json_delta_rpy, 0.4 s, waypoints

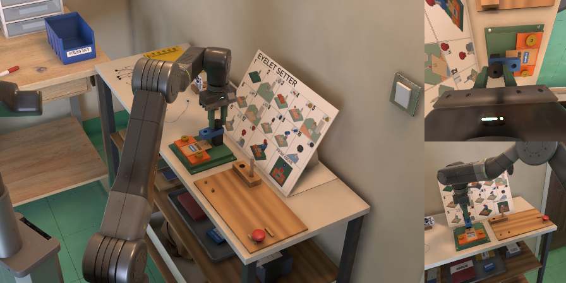R 702 205 104, 0 0 -100, -93 36 0, 32. Base. Camera -493 -709 1136, 63 50 -59, 62 -79 0

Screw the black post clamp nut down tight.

{"arm": {"position": {"x": -0.5, "y": -0.2, "z": 0.0}, "rotation": {"roll": -0.6, "pitch": 0.1, "yaw": -52.2}, "grip": 0.20}, "base": {"forward": -0.1, "left": -0.1, "turn_left": 0.0}}
